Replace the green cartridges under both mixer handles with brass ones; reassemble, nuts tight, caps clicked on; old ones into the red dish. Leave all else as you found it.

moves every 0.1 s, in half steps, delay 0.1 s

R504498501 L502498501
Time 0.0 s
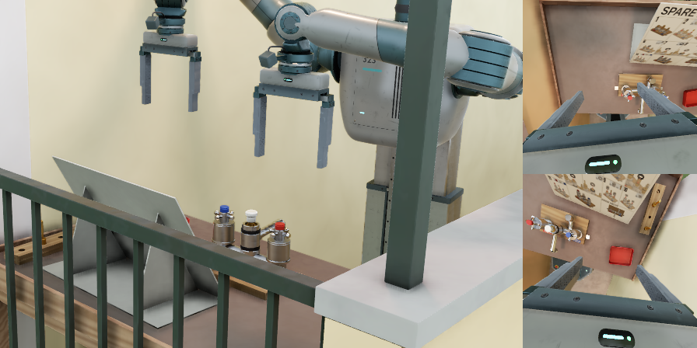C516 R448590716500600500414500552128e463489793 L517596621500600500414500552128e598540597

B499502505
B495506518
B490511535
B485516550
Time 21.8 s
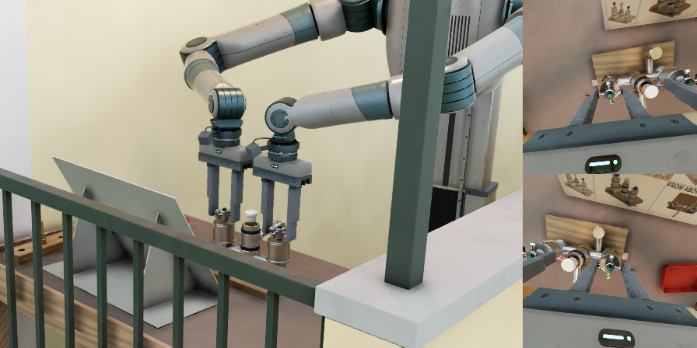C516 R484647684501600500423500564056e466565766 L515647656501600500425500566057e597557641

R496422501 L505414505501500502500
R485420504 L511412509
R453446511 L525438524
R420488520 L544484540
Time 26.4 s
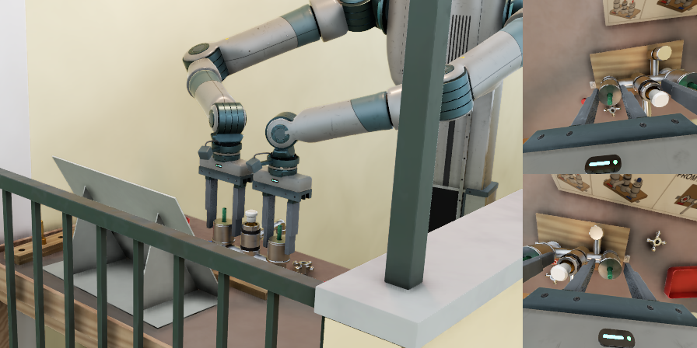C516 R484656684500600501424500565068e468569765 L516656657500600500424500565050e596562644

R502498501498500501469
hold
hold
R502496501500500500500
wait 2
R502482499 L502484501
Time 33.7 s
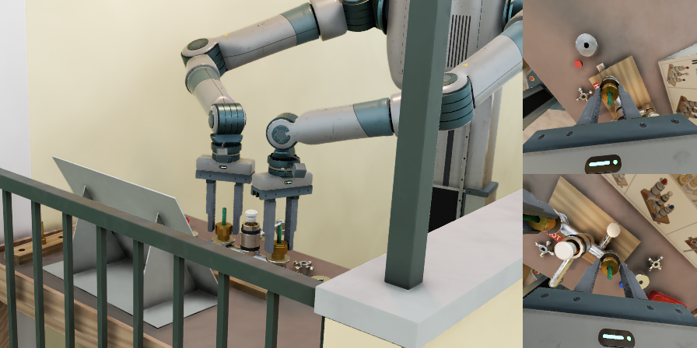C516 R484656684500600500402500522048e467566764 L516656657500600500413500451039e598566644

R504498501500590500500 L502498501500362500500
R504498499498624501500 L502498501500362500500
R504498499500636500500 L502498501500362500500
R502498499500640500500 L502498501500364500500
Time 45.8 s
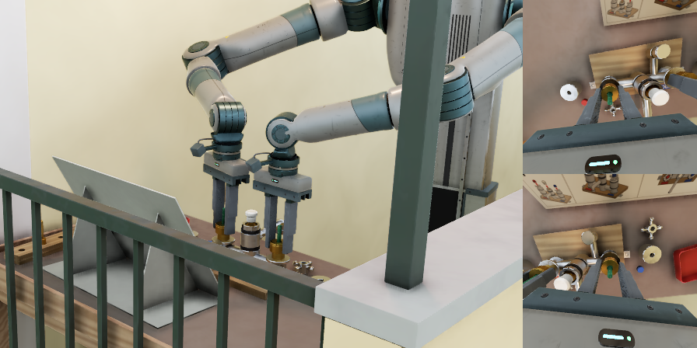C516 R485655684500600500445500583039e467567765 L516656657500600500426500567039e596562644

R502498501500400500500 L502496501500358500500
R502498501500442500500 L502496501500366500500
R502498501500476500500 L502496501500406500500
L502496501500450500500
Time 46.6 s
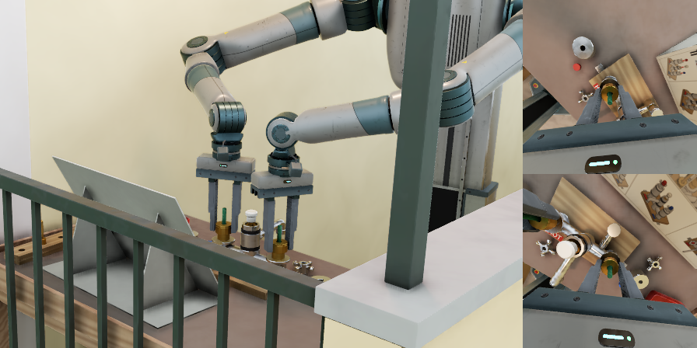C516 R484655684500600500402500521039e466565764 L516656657500600500409500460039e597565644

R502498501500500500510 L502496501500454500500
R502498501500508500509 L502496501500408500500
R502498501500546500500 L502496501500372500500e501522510
R502496499500590500500 L502496501500362500500
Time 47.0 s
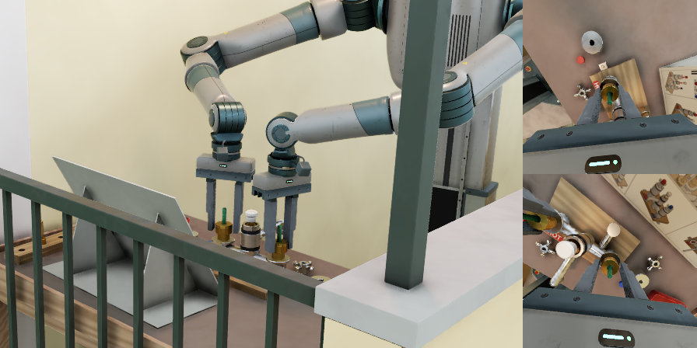C516 R484656684500600500403500524048e466565764 L516656657500600500426500433039e597565644

R504496499500624500500 L502496501500360500500
R504496501500636500500 L502496501500360500500
R502498501500640500500 L502496501500358500500
R502498501500640500500 L502496501500358500500
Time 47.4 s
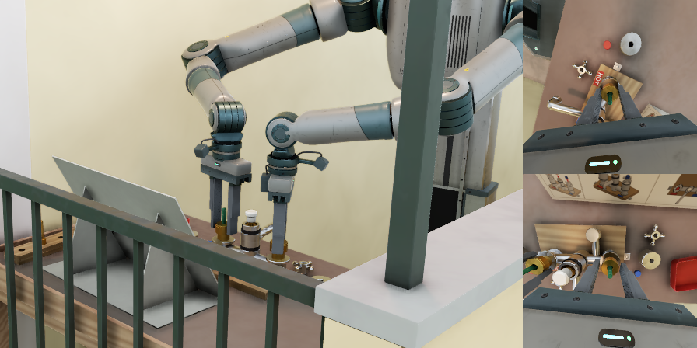C516 R484655684500600500433500574048e467568765 L516656657500600500488500401039e598569645

R502498499500642500500 L502496501500358500500
R502498501500642500500 L502496501500360500500
R502498501500642500500 L502496501500360500500
R502498501500640500500 L502496501500360500500
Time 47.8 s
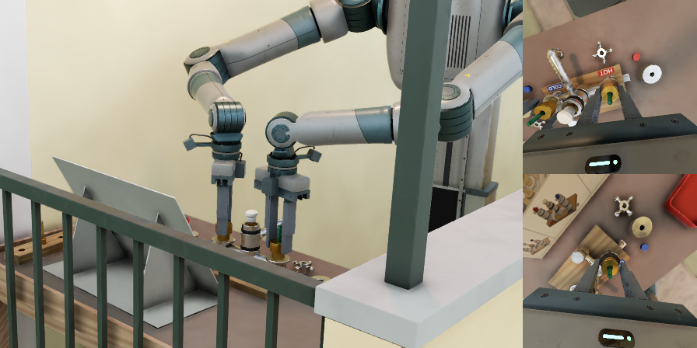C516 R484655684500600500510500599048e469572766 L516656657500600500566500425039e599572647

R502498501501640502500 L502496501500358500500e501528520
R502498501501640502500 L502496501500358500500
R504498501500640500500 L502496501500358500500
R502498499498640501500 L502496501500358500500
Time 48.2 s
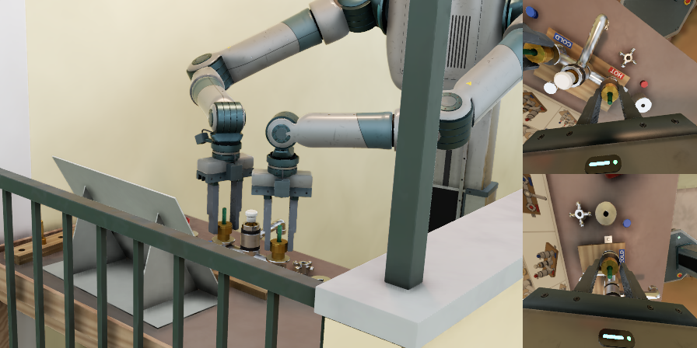C516 R484655684500600501586499551048e471576767 L516655657501600500600499509039e600577649

R502498501498642501500 L502496501500360500500
R502498501501642502500 L502496501500366500500
R502496501500642500500 L502496501500402500500
R502498501500640500500 L502496501500442500510
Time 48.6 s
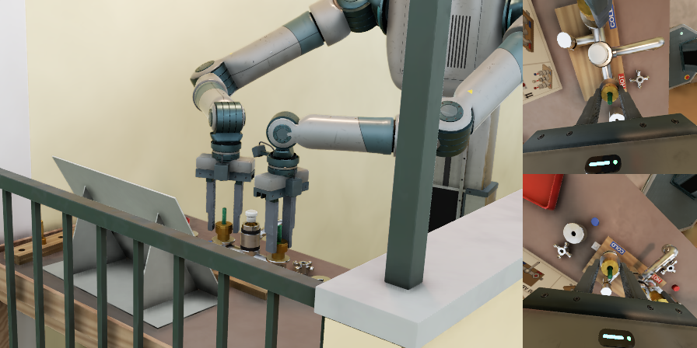C516 R484655684500600500595500470048e473581768 L516655657500600500563500578039e601581652

R502498501500640500500 L502496501500476500509
R502498499501640502500 L504498501500500500500
R504498499501642502500 L504498501500544500500
R504498501500642500500 L504498499500592500500
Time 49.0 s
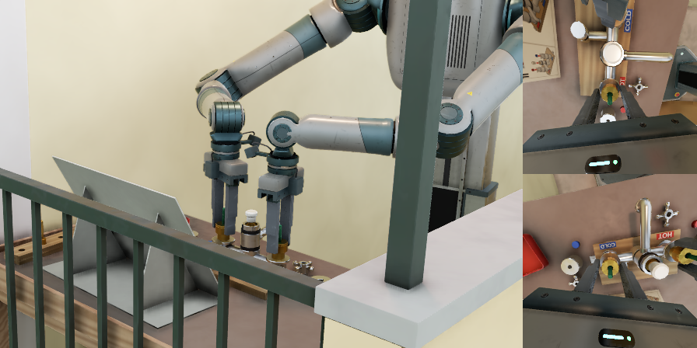C516 R484655684500600500542500409048e477586769 L516655657500600500551499586048e601582653

R502496501500640500500 L504498499500624500500
R502498501500640500500 L504498501500638500500
R502498501500640500500 L502498501500640500500
R502498501501634502500 L502496501501640502500
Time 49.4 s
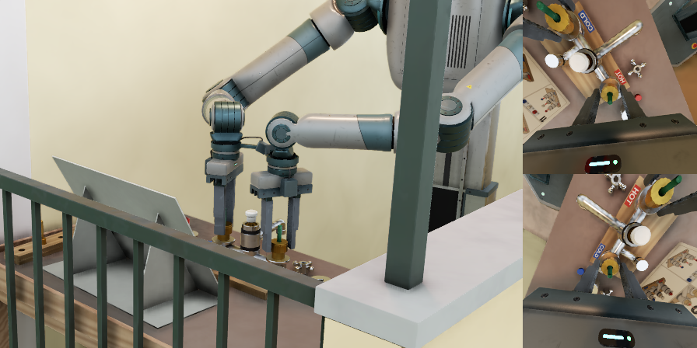C516 R484655684501600500461500408048e482593769 L516655657501600500594499533048e600579650

R502498501501598502500 L502496501501640502500
R502498501501558502478 L504496501501640502500
L504498501500642500500
R502498501500500500500 L502498499500642500500
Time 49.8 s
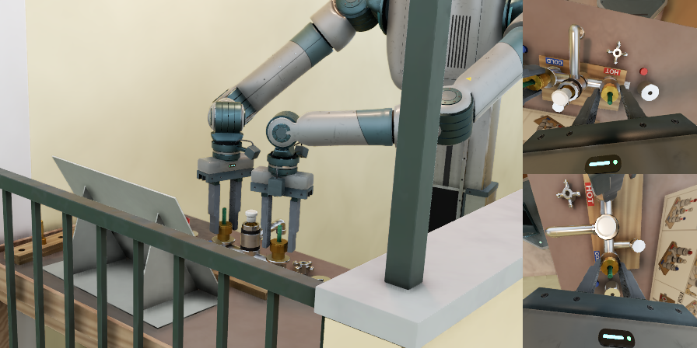C516 R484655684500600500419500441038e486599768 L516655657500600500588500452048e600574647

R504498501500454500500 L502498501500642500500
R504498501500408500500 L502496501500640500500
R504496501500376500500 L502498501500640500500
R504496501500364500500 L502498501500640500500
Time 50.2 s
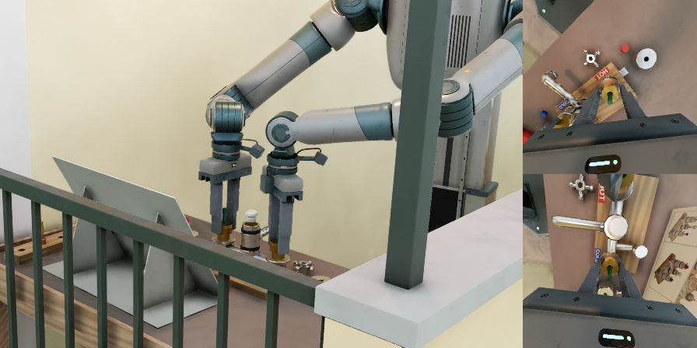C516 R484655684500600500440500420038e485597769 L516655657500600499523499403048e599570646

R504496501500360500500 L502498501500640500500e492488502
R504496501500358500500 L504496501500640500500
R504496501500358500500 L504496501500642500500
R502496501501360502500 L504496499500642500500
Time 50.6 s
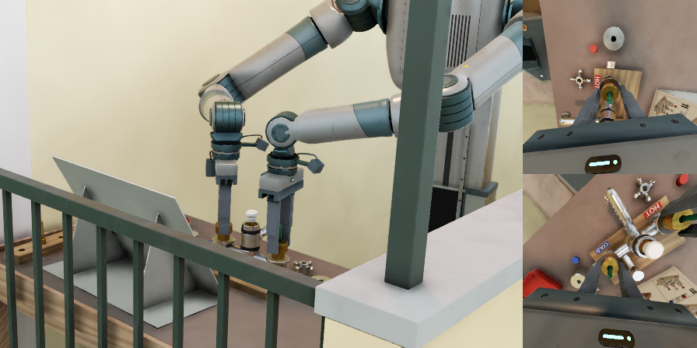C516 R484655684500600500519500402038e479589769 L516655657500600499444499417048e598567645

R502496501501360502500 L504498501500642500500
R502496501501360502500 L502498501500640500500
R502496501501358502500 L502496501500640500500
R502496501501358502500 L502496501500640500500
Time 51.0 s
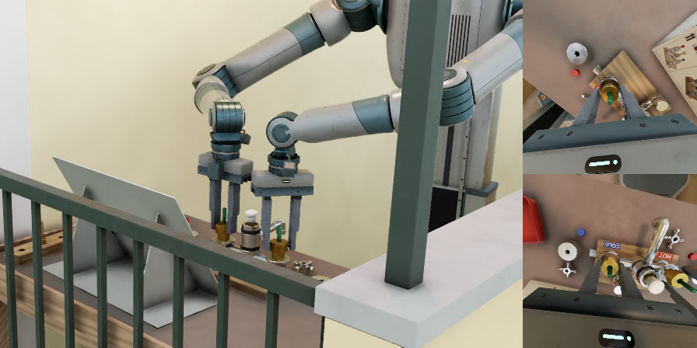C516 R484655684501600500585499447038e475583768 L516655657500600500401499486048e597564644

R502496501501358502500 L504498501500642500500
R502496501501360502500 L504498501500642500500
R502496501501360502500 L504496501499642498500
R502496501500360500500 L502496501499634498500
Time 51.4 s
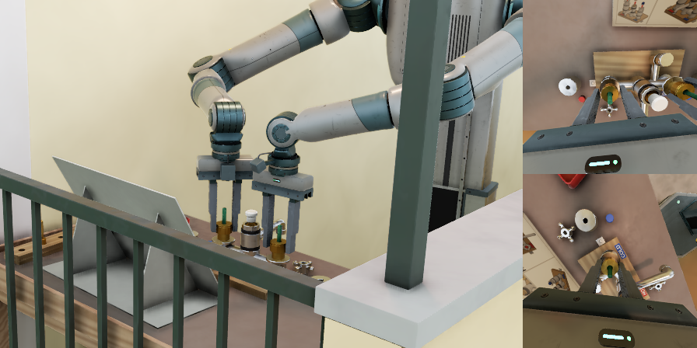C516 R484655684501600500598499518038e472577767 L516655657499600500417499556048e597562643

R502496501498358501500 L502498501500598500500
R502496501498358501500 L502498501500556500478
R502496501498358501500
R502496501498360501500 L504498501500500500500
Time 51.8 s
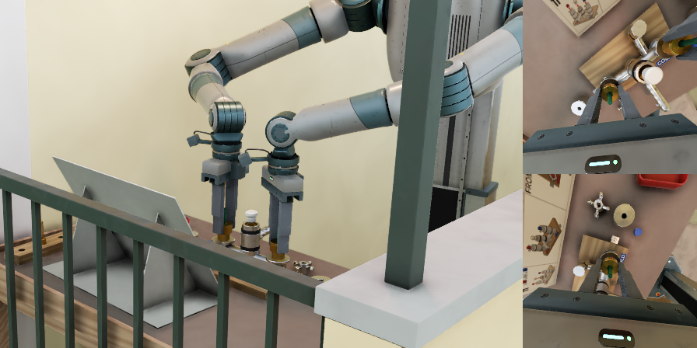C516 R485655684500600501553499585038e470573766 L516655657500600500466500594038e596560643

R502496501498360501500 L504496501500456500500
R502494501498360501500 L504494501500410500500
R502492501498358501500 L504492501500376500500e502518506
R502492501500358500500 L502492501500362500500e502516506
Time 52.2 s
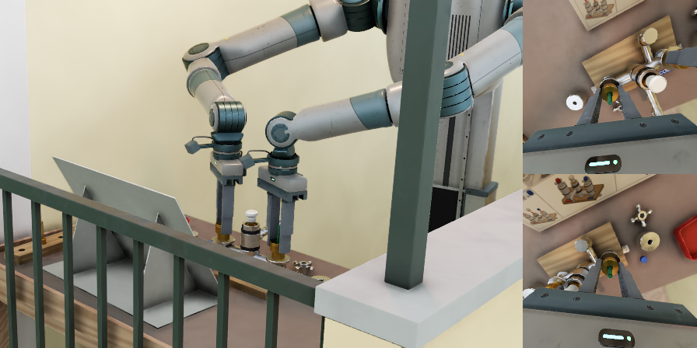C516 R485655684500600501463499593038e468569765 L516655657500600500441500581038e596560643

R502490501500358500500 L502490501500360500500e502514506
R502490501500366500500 L502490501500360500500e500512506
R502490499500402500500 L502490501500360500500
R502490499500444500500 L502490501500366500500
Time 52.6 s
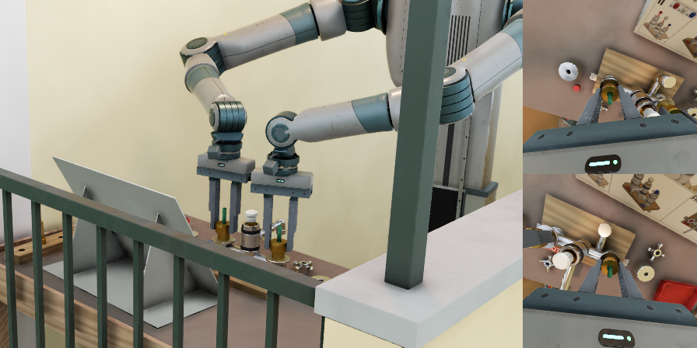C516 R484655684500600500407500537038e466565764 L516655657500600500401500511038e597563643

R502490499500476500500 L502490501500404500500
hold
L502490501500482500500
hold
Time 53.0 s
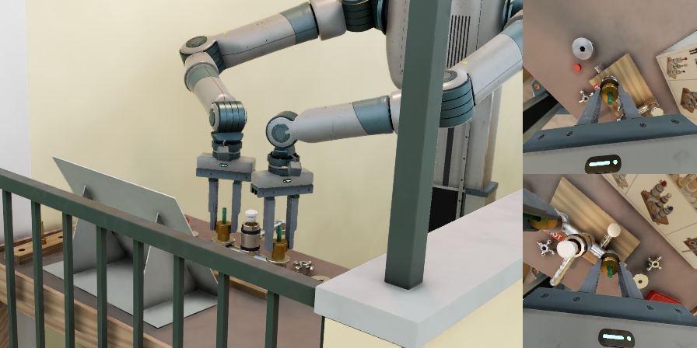C516 R484655684500600500402500521038e466564764 L516655657500600500408500461038e598565643

hold
hold
R502490501500502500510 L502492501500454500500
R502490501500508500500 L502494501500408500500
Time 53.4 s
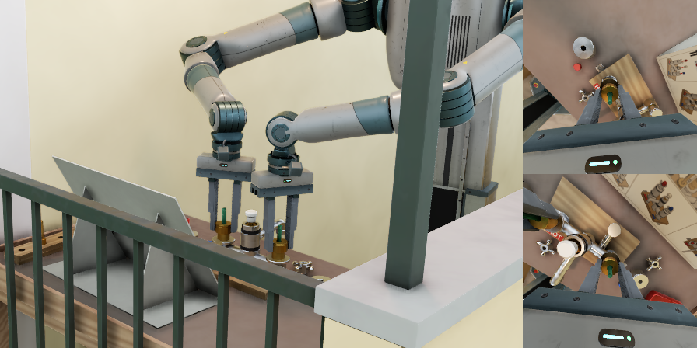C516 R484655684500600500402500521038e466564764 L516655657500600500409500459038e598565644

R505496503500546500500 L502496501500374500500
R504502501500590500500 L502496501500364500500
R502504501500624500500 L502498501500360500500
R502504501500638500500 L502498501500358500500
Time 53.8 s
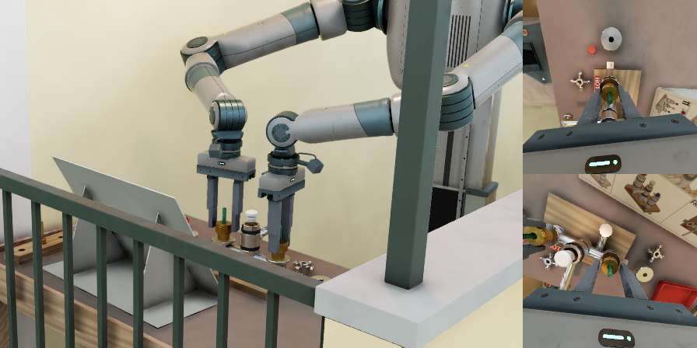C516 R484654684500600500414500550048e466565764 L516655657500600500458500409038e598567644

R502502501500640500500 L502498501500358500500
R502500501500640500500 L502498501500358500500
R502500499498640501500 L502498501500360500500e500526516
R502500501500642500500 L502498501500360500500
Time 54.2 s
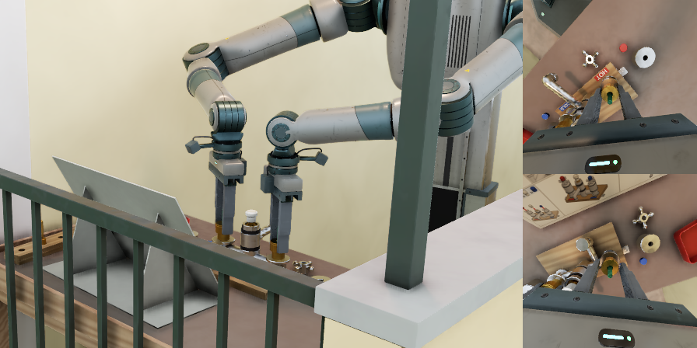C516 R484655684500600500478500598048e468569765 L516655657500600500539500408038e599570645

R502498501500642500500 L502498501500360500500
R502498501500642500500 L502498501500358500500
R502496501498640501500 L502498501500358500500
R502498501498640501500 L502498501500358500500
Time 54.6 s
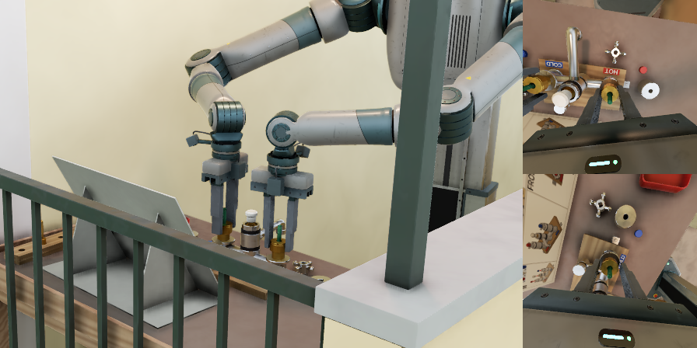C516 R484655684500600501558499581048e470573766 L516655657500600500594500467038e600574647

R504498501500640500500 L502498501500358500500
R502498499500642500500 L502498501500358500500
R502498499500642500500 L502498501500360500500
R502498501501642502500 L502498501500366500500
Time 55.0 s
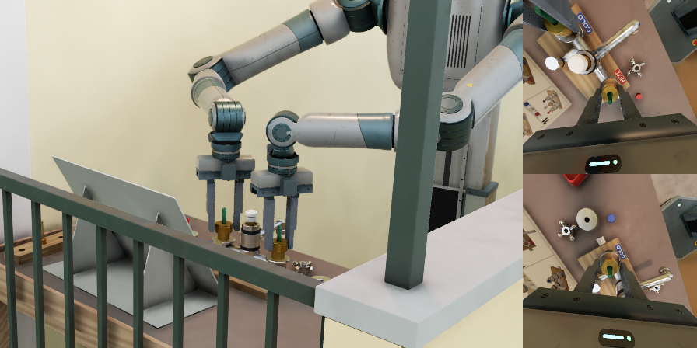C516 R484655684501600500599499512048e472578767 L516655657500600500587500548038e600578649

R502496501501640502500 L504498501500402500500
R504498501500640500500 L504498501500442500510
R502496501500640500500
R502498501500640500500 L504498501500500500500
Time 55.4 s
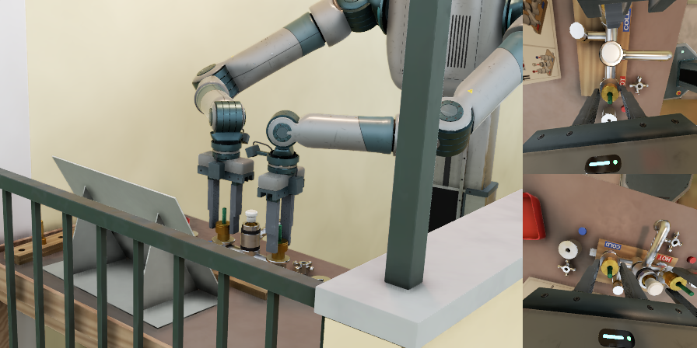C516 R484655684500600500582500442048e475583768 L515655657500600500551500586048e601581652

R502498501500640500500 L504498501500546500500
R504498501501642502500 L504498501500590500500
R502498501501642502500 L504498501500624500500e492480492
R504498499500642500500 L502498501500636500500
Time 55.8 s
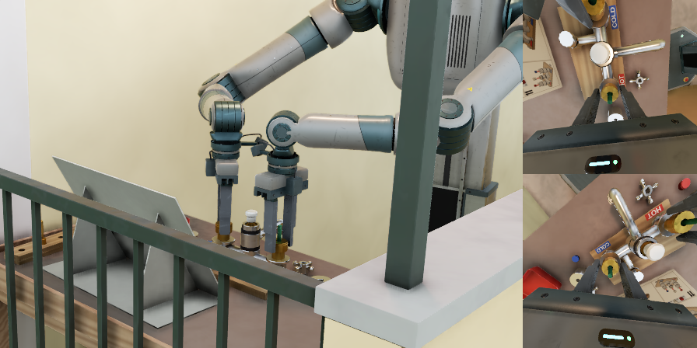C516 R484655684500600500502500400048e479589769 L516655657500600500574500568048e601580651

R502498499500640500500 L502498501500640500500
R502498501500634500500 L502498501500642500500
R502498501501598502500 L502496499500642500500
R502496501501558502478 L504496501500640500500
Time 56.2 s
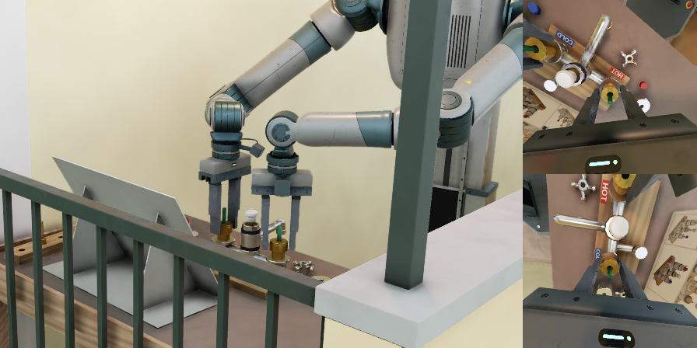C516 R484655684501600500435500424048e484596769 L516655657501600500600499502048e600576649

L504496501500640500500
R502498501500500500500 L502498501502640499500
R502498501500454500500 L502498501502642499500
R502496501500408500500 L502496501502642499500
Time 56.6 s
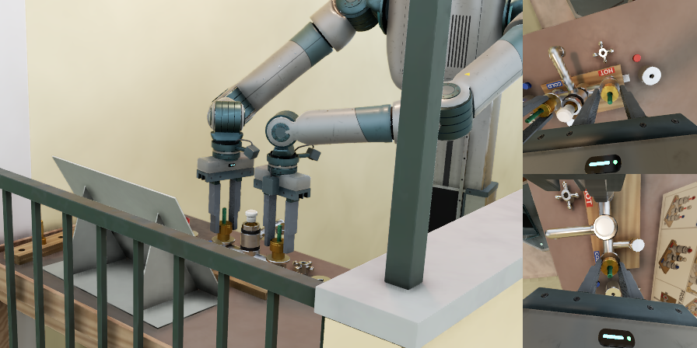C516 R484655684500600500419500441039e486599768 L516655657501600499561499421048e599572646

R502496501500376500500 L502496501501642502500
R502496501500364500500 L502496499501640502500
R502496501500360500500 L504498501500640500500
R502496501500358500500 L504498501500640500500
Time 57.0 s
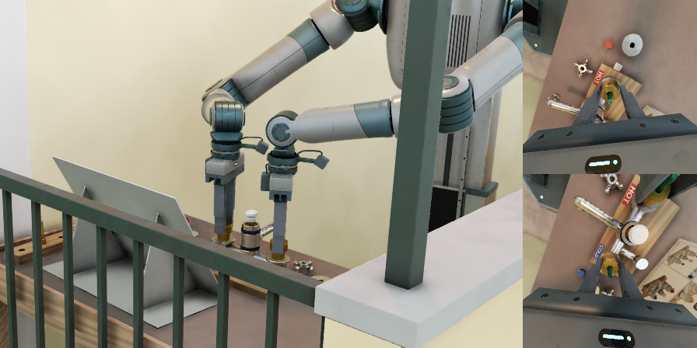C516 R484655684500600500467500406039e481592769 L516655657500600500492500400048e598568645

R502496501500358500500 L502498501500640500500
R502496501500360500500 L502498501500640500500
R502496501501360502500 L502498501500642500500
R502496501501360502500 L502496501500642500500
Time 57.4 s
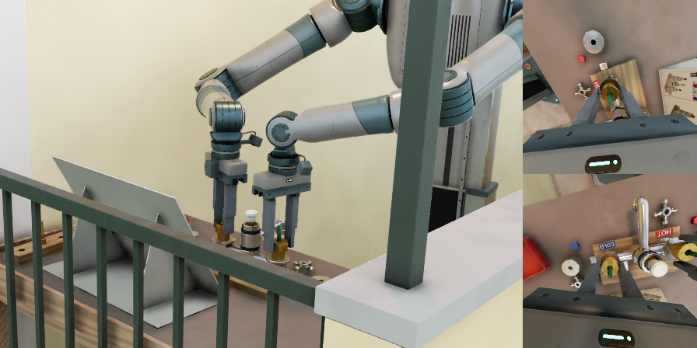C516 R484655684501600500557500418039e476585768 L516655657500600500415500447048e597565644

R502496501500358500500 L504496501500642500500
R502496501500358500500 L504496501500640500500
R502496501500358500500 L504498501500640500500e493494504
R502496501500360500500 L502498499500640500500
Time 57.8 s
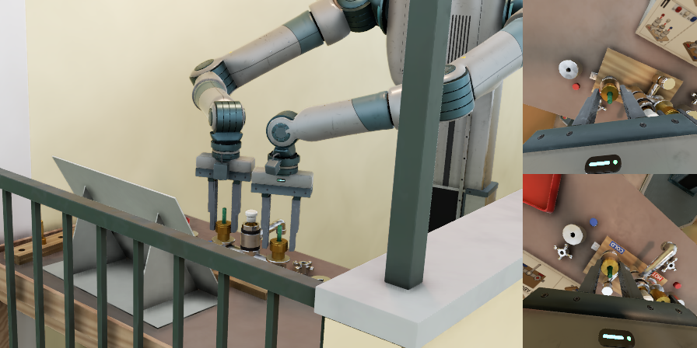C516 R484655684501600500599499487039e473580768 L516655657499600500404500527048e597562643

R502496501500360500500 L502498501500642500500
R502496501500360500500 L502496501500634500500
R502496501500358500500 L504496501500598500500
R502496501500358500500 L504498501500556500478
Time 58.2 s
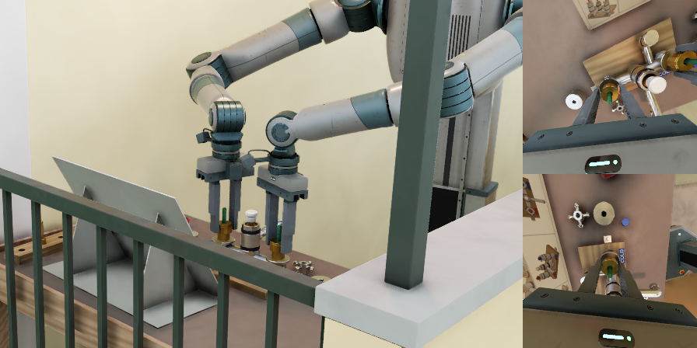C516 R484655684500600500577499564039e471575767 L516655657500600501453499588048e596560643

R502496501500358500500 L504498499500524500500
R502496501500360500500 L502498501500500500500
R502496501500360500500 L502496501500456500500
R502494501500360500500 L502496501500410500500
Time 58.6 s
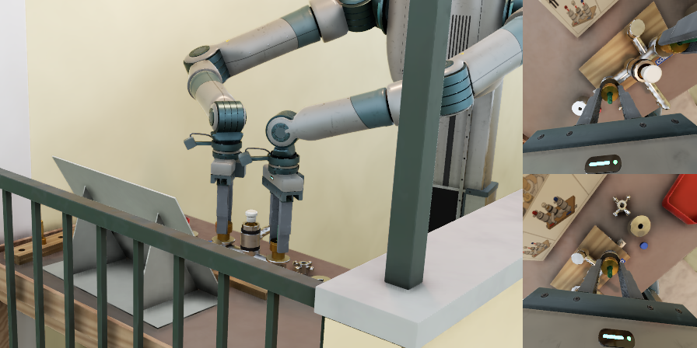C516 R485655684500600500504500600039e469571765 L516655657500600501466499594039e596560643

R502492501500358500500 L502494501500376500500
R502492501500358500500 L502492501500362500500
R502490501500358500500 L502492501500360500500e500518508
R502490501500366500500 L502492501500360500500
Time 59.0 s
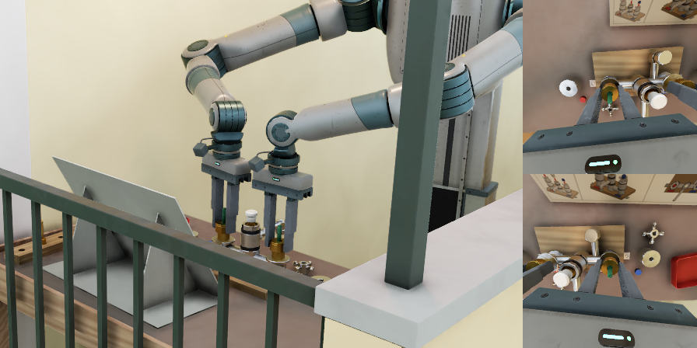C516 R484655684500600500436500577039e467567765 L516655657500600500419500559039e596561643

R502490501500402500500 L502492501500360500500
R502490501500442500500 L502492501500366500500
L502492501500404500500
hold
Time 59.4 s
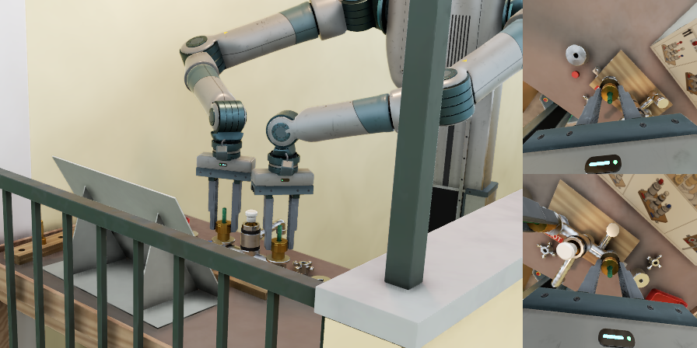C516 R484655684500600500403500524039e466564764 L516655657500600500402500481039e597564643

L502492501500482500500
hold
hold
hold
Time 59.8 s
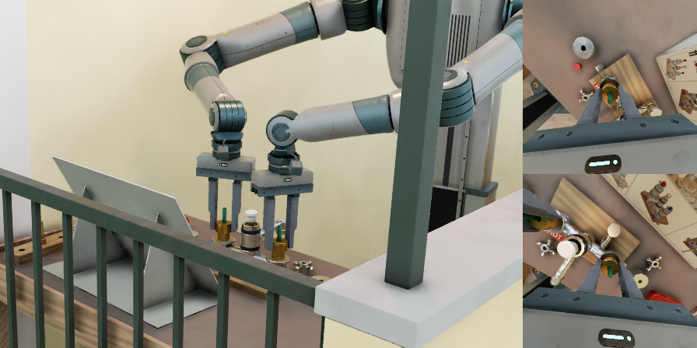C516 R484655684500600500402500521039e466564764 L516655657500600500409500459039e598564643

R502490501500500500510 L502494501500456500500
R502490501500508500509 L502494501500410500500
R502494501500546500500 L502496501500374500500
R504502501500590500500 L502498501500362500500
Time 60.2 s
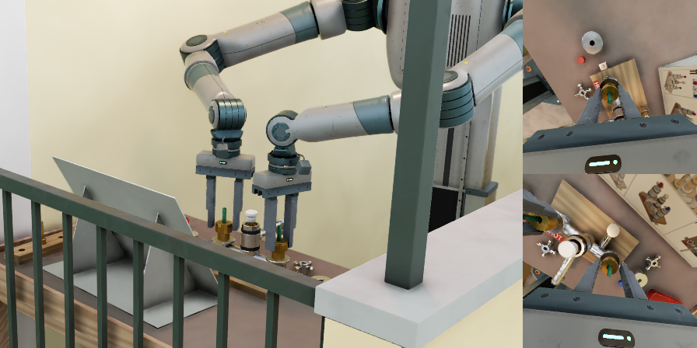C516 R484654684500600500403500524048e466564764 L516655657500600500425500433039e598565644

R504504501500624500500 L502498501500360500500
R504504501500636500500 L502498501500358500500
R502502501500640500500 L502498501500358500500
R502502501500640500500 L502498501500358500500
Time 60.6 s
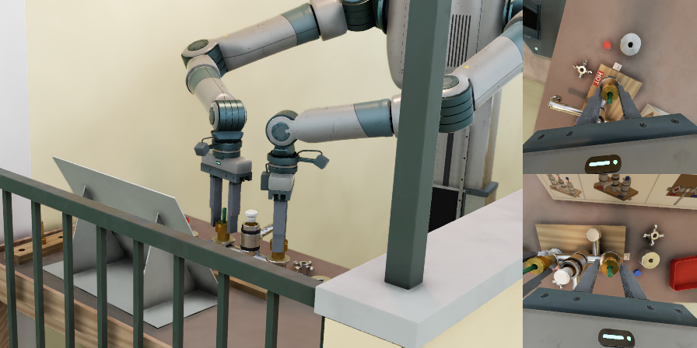C516 R484654684500600500441500581048e467567765 L516655657500600500499500400039e598568645

R502500501500642500500 L502498501500360500500
R502498501500642500500 L502498501500360500500
R502498501500642500500 L502498501500360500500e502528516
R502498501498640501500 L502498501501358502500
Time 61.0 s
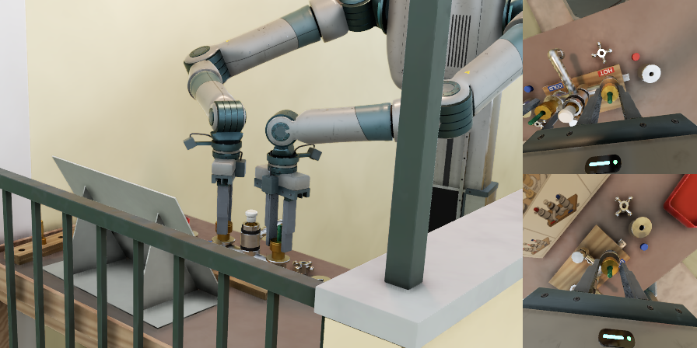C516 R484655684500600500520499598048e469571765 L516655657501600500573499432039e599571646

R502498501498640501500 L502498501501358502500
R502496501500640500500 L502498501500358500500
R504496501500642500500 L502498501500358500500
R502498499500642500500 L502498501500360500500
